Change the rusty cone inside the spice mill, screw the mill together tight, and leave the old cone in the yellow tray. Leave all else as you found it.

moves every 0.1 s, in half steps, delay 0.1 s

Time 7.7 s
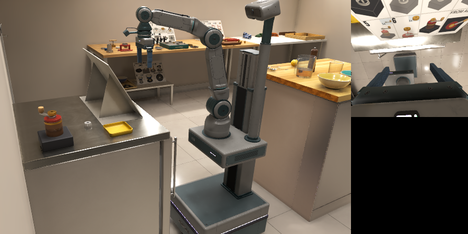C523 R468592619501600500453501588110e550559636

hold
R500496500
R500486500e500486500
R500470500e500468500
R500456500e500456500
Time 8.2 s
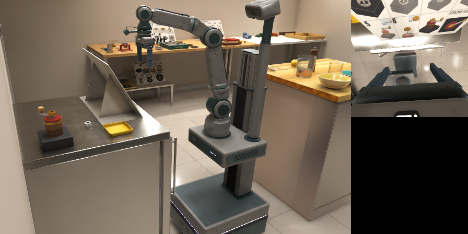C523 R468588619501600500453501588110e550556636

R500446500e498456500
R500446500e496456499
R500452500e498456500
R500458500e500456500
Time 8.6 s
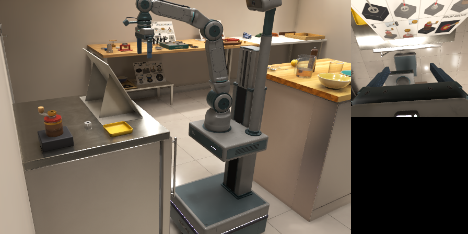C523 R468579619501600500453501588110e550549636

R500456500e500456500
R500456500e500456500
R500456500e500456500
R500458500e500456500
